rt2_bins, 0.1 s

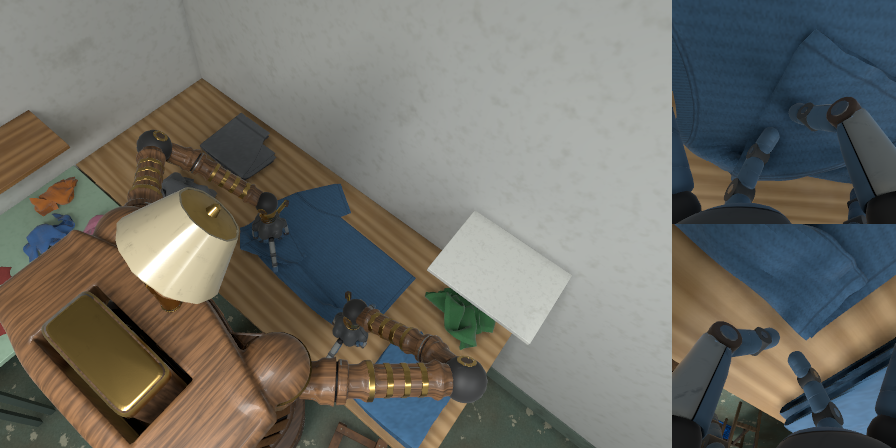R 414 -246 862, 0 0 -100, 0 -100 0, 22, tips 0 -21 179, 146 0 157, 0 21 179, -146 0 158. L 538 257 822, 0 0 -100, 76 -65 0, 24, tips 0 22 179, 146 0 157, 0 -22 179, -145 0 158. Base. Camera -34 -431 2520, 41 27 -87, 63 -77 6

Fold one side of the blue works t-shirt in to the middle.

0 128 128 128 128 128 128 226 128 128 128 128 128 128 128 128 128 128 128 128 129 128 128 128 128 128 223 128 128 128 128 128 128 128 128 128 128 128 128 128 128 128
